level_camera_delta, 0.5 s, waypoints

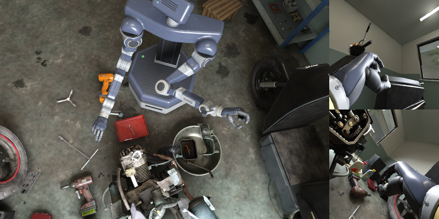R -270 1383 336, -29 62 -73, 0 -76 -65, 18, tips 15 30 125, 23 63 125, 6 63 125, -10 40 66, -22 39 60. L 511 964 315, 57 -4 -82, -40 86 -32, 12, tips 18 -28 106, 17 -66 108, 6 -43 74, -10 -40 66, -22 -39 60. Base. Camera 1641, 10 92 37, 99 -11 0

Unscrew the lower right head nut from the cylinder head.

R615446478475439481500t500500500i500500500m500500500r500501501l500500500 L500500500500500500501t500500500i500500500m500499499r500500500l500500500 B500500500
